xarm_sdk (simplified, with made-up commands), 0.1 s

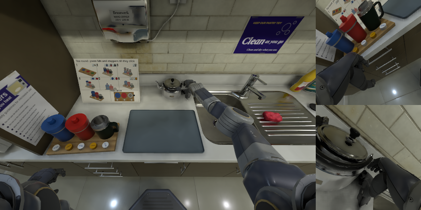R 807 -214 35, 34 -1 -94, 94 -1 34, 71, tips 15 4 124, 21 89 125, 4 90 125, -12 90 121, -28 91 109. L 199 432 33, 0 0 -100, -100 0 0, 29, tips 15 -16 124, 15 -77 125, 6 -43 74, -10 -40 66, -22 -39 59. Base. Head 0 49. Camera 112 0 651, 66 0 -75, 0 -100 0
right.set_servo_cartesian([807.3, -214.3, 34.6, 160.0, 0.4, 89.5])
right.set_gripper_position(625)
right.move_thumb(15.0, 3.9, 124.0)
right.move_index(21.2, 89.5, 125.0)
right.move_middle(4.2, 89.5, 124.7)
right.move_ring(-12.1, 90.3, 121.4)
right.move_little(-28.0, 91.3, 108.5)
left.set_servo_cartesian([198.9, 431.6, 33.1, -180.0, -0.2, -89.9])
left.set_gripper_position(255)
left.move_thumb(14.8, -16.3, 124.2)
left.move_index(15.0, -76.8, 125.4)
left.move_middle(6.4, -43.4, 74.2)
left.move_ring(-9.8, -39.9, 65.6)
left.move_little(-21.6, -38.8, 59.4)
base.move(0.0, 0.0, 0.0)
head.move(0.0, 48.7)

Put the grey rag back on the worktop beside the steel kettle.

right.set_servo_cartesian([805.4, -214.2, 51.4, 160.0, 0.4, 89.5])
right.set_gripper_position(627)
right.move_index(20.7, 90.0, 124.9)
right.move_middle(4.3, 89.6, 124.7)
right.move_ring(-12.0, 90.4, 121.3)
right.move_little(-28.0, 91.7, 108.6)
left.set_servo_cartesian([198.9, 431.7, 33.0, -180.0, -0.3, -89.9])
left.move_thumb(14.9, -16.3, 124.2)
left.move_index(15.0, -76.9, 125.4)
left.move_middle(6.4, -43.3, 73.8)
left.move_ring(-9.9, -40.0, 65.8)
left.move_little(-20.8, -39.4, 59.6)
base.move(0.0, 0.1, 0.0)
